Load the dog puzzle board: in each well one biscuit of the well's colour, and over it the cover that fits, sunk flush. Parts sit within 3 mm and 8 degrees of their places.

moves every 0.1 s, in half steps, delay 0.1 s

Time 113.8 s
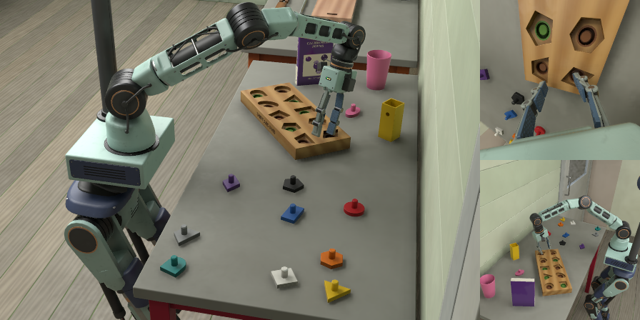C531 R561742701479596479567529568063e503653672

hold
R499506496
R498514494499500498500
R499516496
R498514501
R500510500
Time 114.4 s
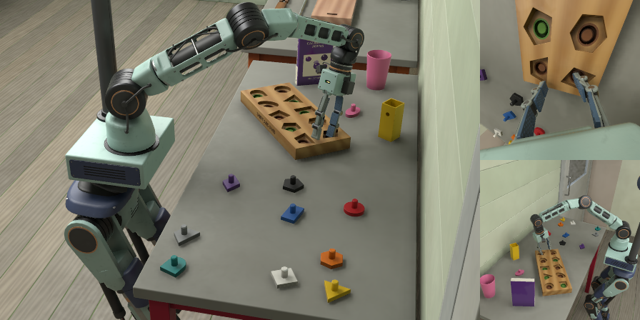C531 R561745700480596479568529568063e503653672

R500506500
R502504499
R502502501
R502502501
R503502503
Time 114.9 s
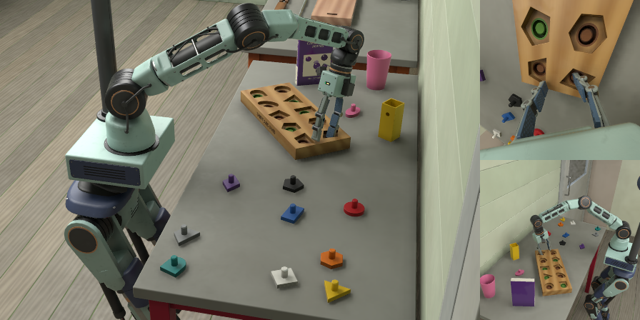C531 R561746701480596479568529568062e503654672

hold
R501500502
R500490500
R500478500
R500462500
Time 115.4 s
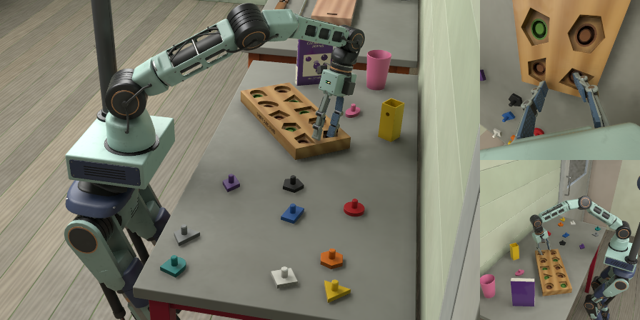C531 R562745701480596479568529568063e503654672

R500454500
R500460500
R500474500
R500486500
hold
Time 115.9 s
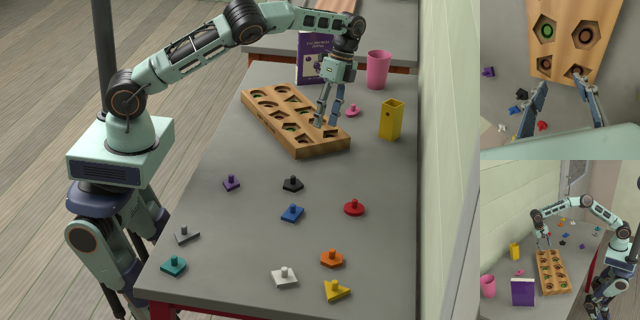C531 R562735701480596479568529568063e501650673

hold
hold
R492502486500500500476e497492480
R483502467504496499500
R470504438510490497500
R456506417511486495500
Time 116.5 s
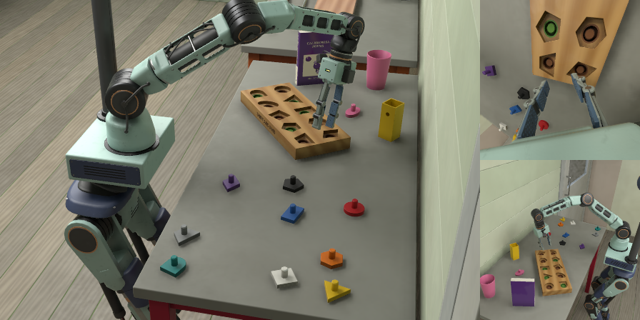C531 R560735698481596479567528569049e500647668

R447506398514480492500
R443506391518476491500e416432405
R443506389520476488500e409442409
R443508389518476489500e406452422
R445510397514480490500e417464440
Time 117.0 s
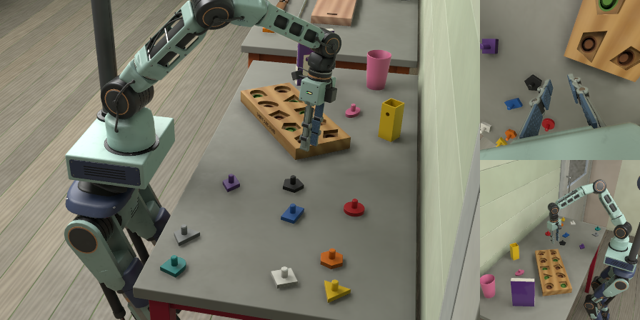C531 R546737670493599491554511584039e479629645

R452512409511484493500
R467514434507490496500
R481516462504496499500
R492512486500498500500
hold
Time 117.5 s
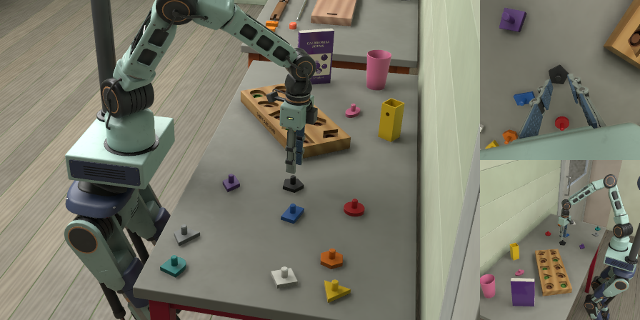C531 R535741650500600500543500591039e463623633

R500500500
hold
R500502500
R502512499
R501526498
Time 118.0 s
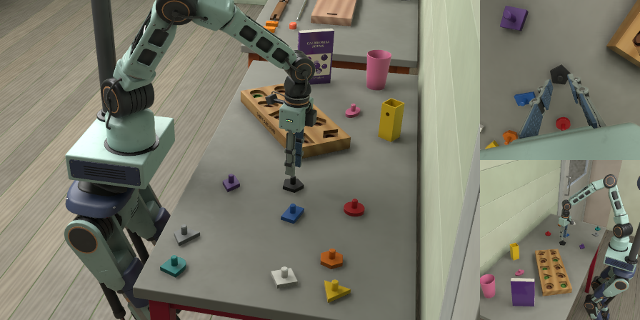C531 R535741649500600500542500591039e463623633

R501534498
R500534500501500502487
R500528500
R502518499
R500508500
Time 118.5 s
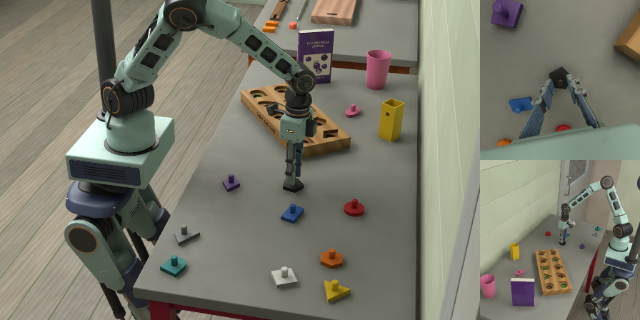C531 R535748649499600500542500591033e467626632

R498504501
hold
R500500500
R502498499499500498486
hold
